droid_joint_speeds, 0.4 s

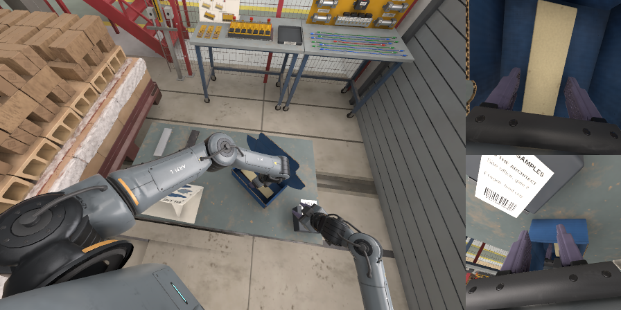R joints 29 31 -44 91 -61 -34 22, 501 -95 134, 26 41 -87, -97 13 -22, 40. L joints 68 2 -120 47 -63 -8 44, 520 143 30, 4 26 -97, 99 -15 0, 68. Torso joints 628. Base. Head 41 62. Camera 208 42 893, 35 31 -88, 66 -75 0

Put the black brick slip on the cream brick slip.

[0.00, 0.00, 0.00, 0.00, 0.00, 0.00, 0.00, 0.57, 0.28, 0.26, 0.11, 0.60, -0.21, -0.09, 0.19, 0.27, 0.000, 0.000, 0.000, 0.000, 0.00, 0.00]
